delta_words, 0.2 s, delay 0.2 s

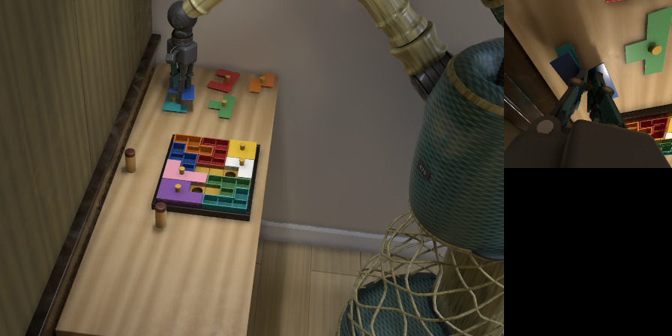R -131 1210 1786, -1 100 0, 76 0 -66, 11. Camera 1291, 5 65 76, 100 -7 0

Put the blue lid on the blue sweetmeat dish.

R right 12 near 116 cw 4 close 11
